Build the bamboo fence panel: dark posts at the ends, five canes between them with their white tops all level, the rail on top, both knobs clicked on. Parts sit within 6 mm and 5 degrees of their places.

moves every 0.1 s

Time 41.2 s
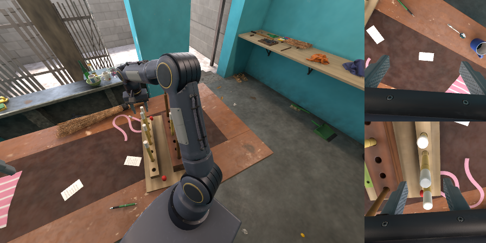C550 R446632375500600500404500474055e500545326 L390581264500600500435500424110e427534196 E451550

R501519500500501500479
R501528500
R500529500500500500478
R501526499
R501519499
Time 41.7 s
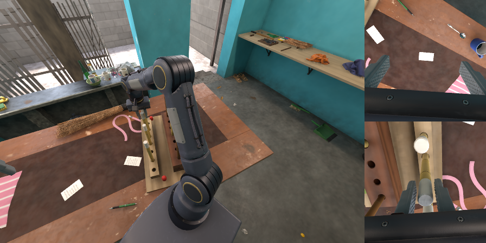C550 R446645375500600500403500474028e497548329 L390581264500600500435500424110e427534196 E451550

R501510499
hold
hold
R501498499500500500472
hold
hold
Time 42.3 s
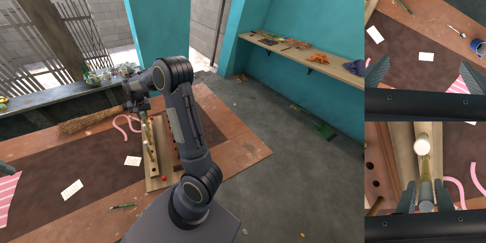C550 R446647376500600500403500474028e496549330 L390581264500600500435500424110e427534196 E451550

hold
hold
hold
R500498499
R500489499
R500476499
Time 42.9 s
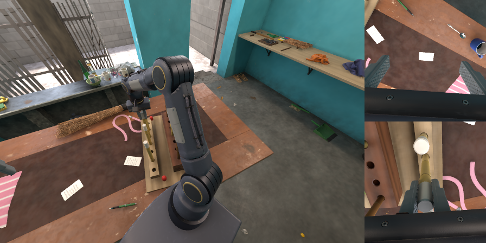C550 R446644375500600500403500474019e496549329 L390581264500600500435500424110e427534196 E451550

R501462499
R501453500
R504446500
R509448502
R525461508
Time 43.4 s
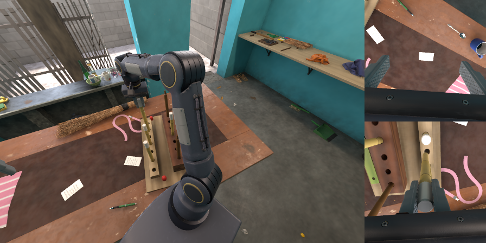C550 R448620376500600500403500474019e502543324 L390581264500600500435500424110e427534196 E451550

R539475517
R539489529
R528495538
R516499535
R509500524
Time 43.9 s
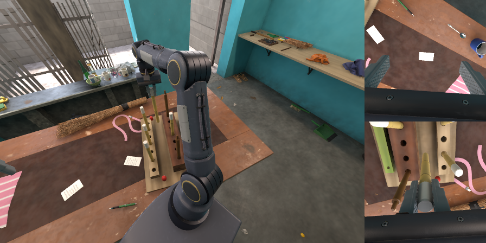C550 R462616392500600499403500474019e507545327 L390581264500600500435500424110e427534196 E451550

R504499511
hold
hold
hold
hold
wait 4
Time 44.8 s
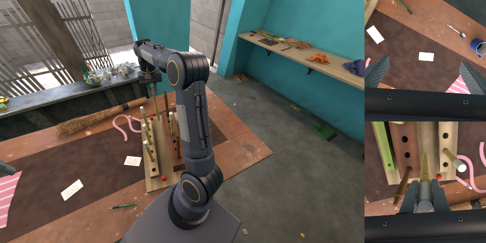C550 R463616393500600500403500474019e506546329 L390581264500600500435500424110e427534196 E451550

R510499502
R521499505
R532499508
R537500509
R532506507
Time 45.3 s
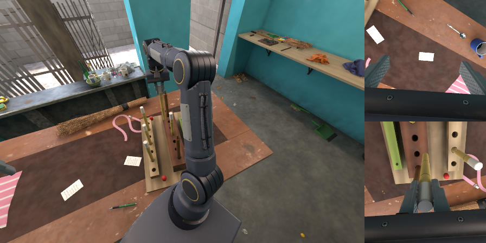C550 R474616397500600500403500474019e511545329 L390581264500600500435500424110e427534196 E451550

R522511505500501500500
R510514501
R504514500500500500500
R501514499
R500514499
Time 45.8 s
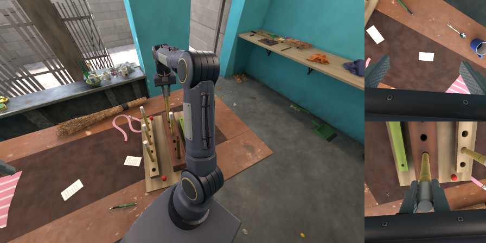C550 R480623398500600499403500475019e513546330 L390581264500600500435500424110e426534196 E451550

R500516498
R500519498
R501526499
R501530499
R500527499
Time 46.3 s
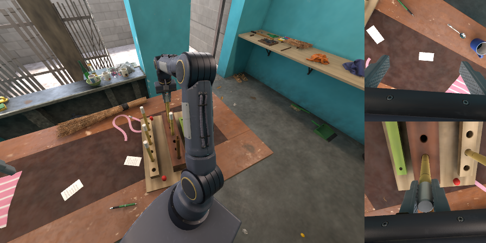C550 R480633398500600499403500475019e511548332 L390581264500600500435500424110e426534196 E451550

R500521498
R500515499
R501512498
R500506499
hold
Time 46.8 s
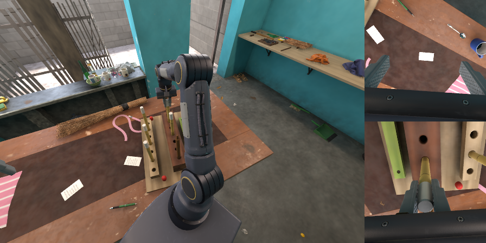C550 R480643398500600500403500475019e510550335 L390581264500600500435500424110e427534196 E451550

hold
hold
R501503499500500500514
hold
hold
hold
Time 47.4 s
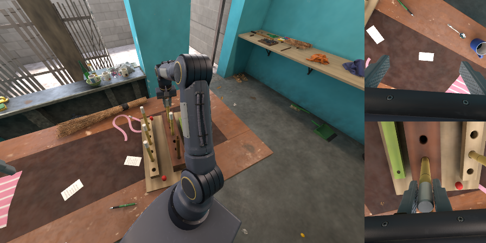C550 R480643398500600500403500475022e510550335 L390581264500600500435500424110e426534196 E451550

hold
hold
R500492498500500500507
R500482499
R497469498500500501515
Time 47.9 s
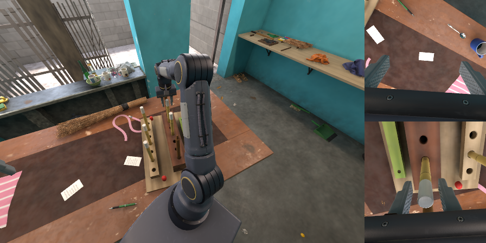C550 R480639398500600499403500475046e510549334 L390581264500600500435500424110e427534196 E451550

R492458497
R479462494
R462475491
R450494488500500499500
R446505487
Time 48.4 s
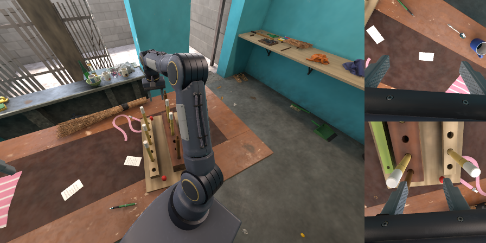C550 R463627395500600499403500475055e506548331 L390581264500600500435500424110e426534196 E451550

R449512487501500500500
R453516488
R460515490
R471512493
R484507496
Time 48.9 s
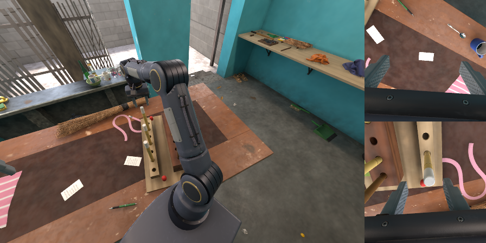C550 R444634390500600500403500475055e493553333 L390581264500600500435500424110e427534196 E451550

hold
hold
R501499499
hold
R500504499500500500491
R501513499
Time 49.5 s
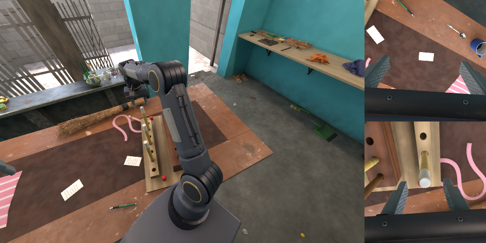C550 R442635390500600500403500475055e492554333 L390581264500600500435500424110e427534196 E451550

R501523499500499500479
R501529500
R501528500500499500492
R501523499
R501514499
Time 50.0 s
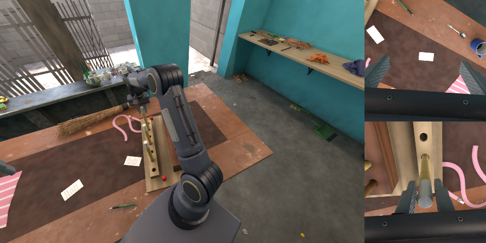C550 R442648390500600500404500473027e490558336 L390581264500600500435500424110e427534196 E451550

hold
hold
hold
R500499499500500500473
hold
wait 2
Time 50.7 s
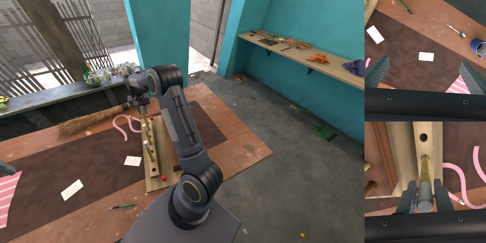C550 R442650390500600500404500473020e489558337 L390581264500600500435500424110e427534196 E451550

hold
hold
R501493499
R501484499
R501470500
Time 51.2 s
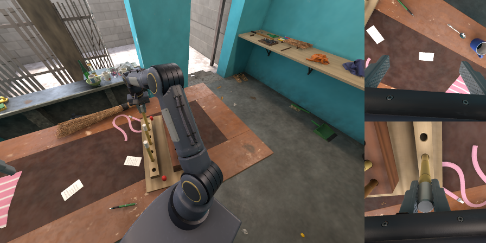C550 R442648390500600500404500473019e490557336 L390581264500600500435500424110e427534196 E451550

R501459499
R501451499
R503446499
R513453502
R530464506
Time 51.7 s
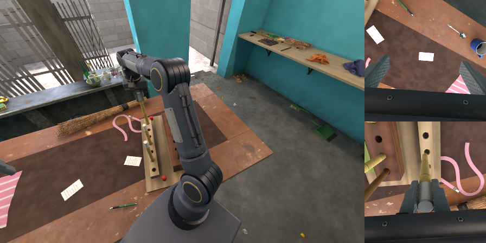C550 R444624390500600500404500473019e494551332 L390581264500600500435500424110e427534196 E451550

R541479497
R541490479
R534495461
R526498452
R522499449
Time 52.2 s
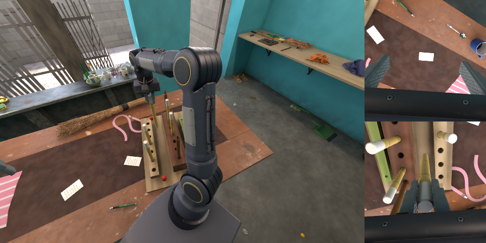C550 R462619376500600500404500473019e511540321 L390581264500600500435500424110e427534196 E451550

R521499448
R521499448
R522499448
R521499449
R520499453
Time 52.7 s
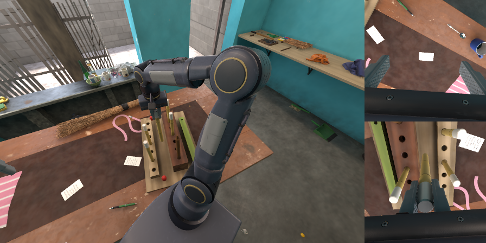C550 R473619351500600500404500473019e531535307 L390581264500600500435500424110e426534196 E451550

R516499460
R513499470
R507499481
hold
R501499498
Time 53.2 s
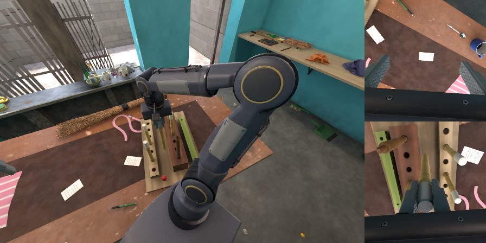C550 R477619340500600500404500473019e541535301 L390581264500600500435500424110e426534196 E451550

hold
hold
hold
R512499502500501500500
R524499505
R535499508
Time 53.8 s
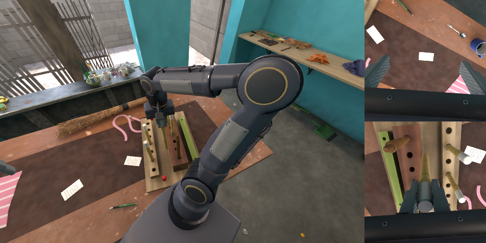C550 R482619341500600500403500474019e543535299 L390581264500600500435500424110e426534196 E451550

R539501509
R532507507
R519514504
R508517501500500499500
R502516500
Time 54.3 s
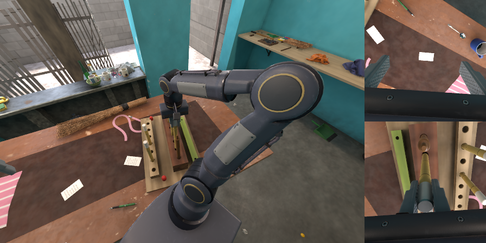C550 R494623344500600499403500474019e548536295 L390581264500600500435500424110e426534196 E451550

R500515499
R500515499
R501521499
R501526499
R501527498
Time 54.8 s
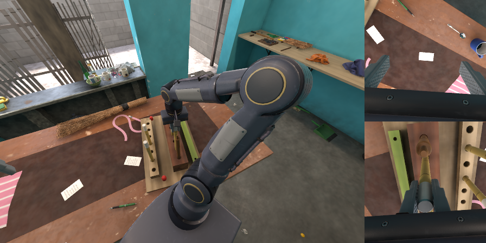C550 R494634344500600499403500474019e543535299 L390581264500600500435500424110e426534196 E451550

R501524499
R501519499
R501514499
R501507499
hold
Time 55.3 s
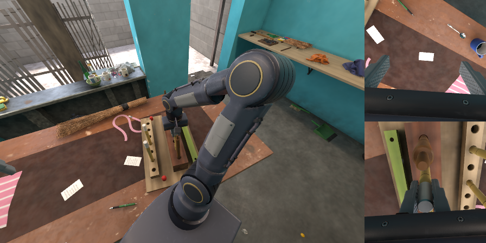C550 R494643344500600500403500474019e538535302 L390581264500600500435500424110e426534196 E451550

hold
hold
R501502499500500500514
hold
hold
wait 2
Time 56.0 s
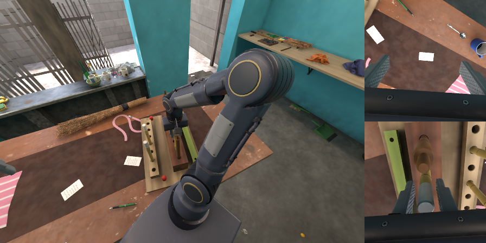C550 R494643344500600500403500474033e538535302 L390581264500600500435500424110e426534196 E451550

hold
R500492499500500500508
R500481499
R498468498500500500514
R495456497
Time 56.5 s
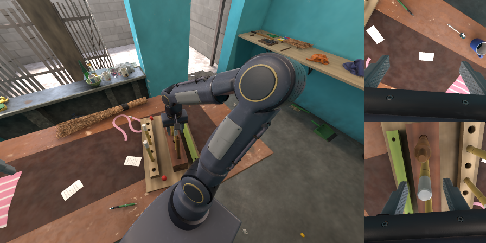C550 R494634344500600499403500474055e542535300 L390581264500600500435500424110e426534196 E451550

R482460493
R464479487
R450500483500500500500
R448514482
R450520483
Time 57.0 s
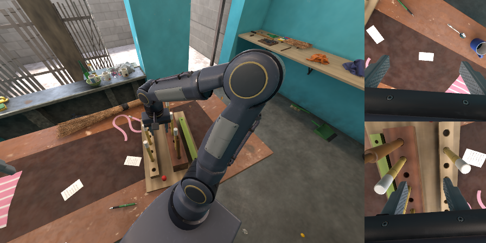C550 R473630337501600500403501475055e536535303 L390581264500600500435500424110e426534196 E451550

R452522483
R460519486
R471514489
R484508493
R494503497
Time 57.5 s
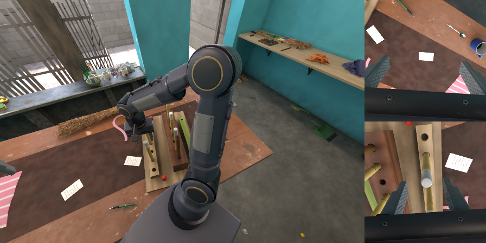C550 R458637332501600500403501475055e519535311 L390581264500600500435500424110e427534196 E451550

hold
hold
hold
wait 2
R502499500
hold
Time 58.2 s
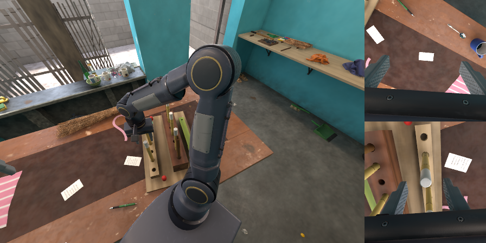C550 R457637332500600500403500475055e519535311 L390581264500600500435500424110e426534196 E451550

hold
R501500499
hold
R501501499501500500491
R500509499
R500518499500500500479
R500527500
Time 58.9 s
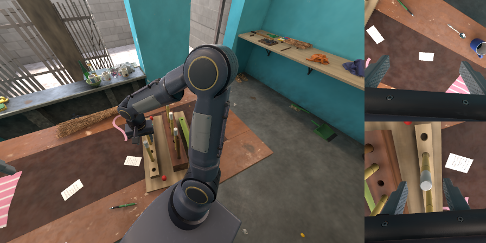C550 R457641332500600500403500475054e517535312 L390581264500600500435500424110e426534196 E451550

R500530501500500501473e479505506
R500527500
R500519499
R501510499
hold
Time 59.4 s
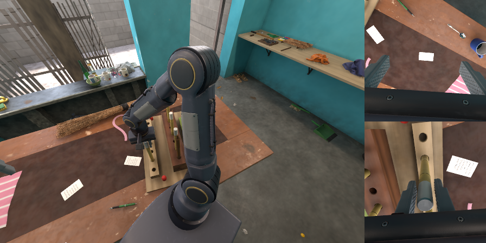C550 R457653332500600500403500475027e509537315 L390580264500600500435500424110e427534196 E451550

hold
R501499499500500500473
hold
hold
hold
hold
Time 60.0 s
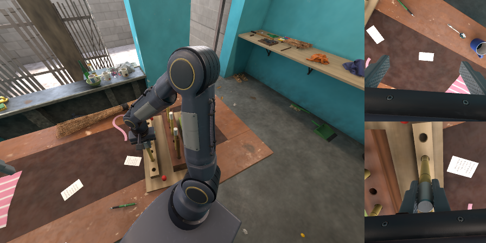C550 R457653332500600500403500475019e509537315 L390581264500600500435500424110e427534196 E451550

hold
R500498500
R500489500
R501479499
R501467499
R501457499
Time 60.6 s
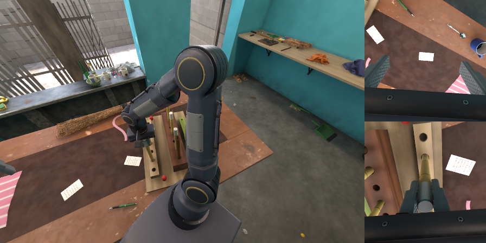C550 R457645332500600500403500474019e514536312 L390581264500600500435500424110e427534196 E451550

R502449500
R506449500
R520459505
R533472512
R532485527
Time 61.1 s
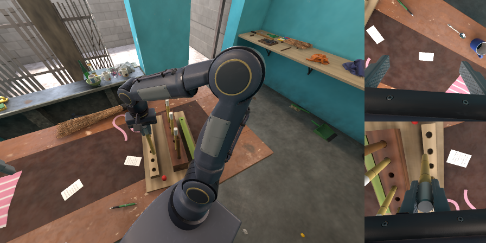C550 R464623335499600500403499474019e531534306 L390581264500600500435500424110e427534196 E451550

R521494540
R508498550
R500499551
R496499552
R496499552
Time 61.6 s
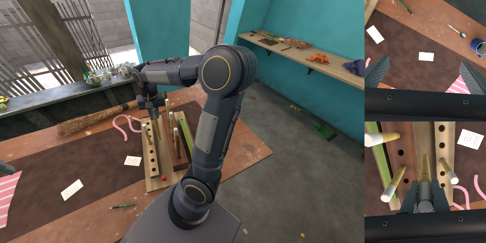C550 R468622359500600499403500475019e524535311 L390581264500600500435500424110e426534196 E451550

R496499549
R496499546
R497499534
R498499523501500500500
R500499510
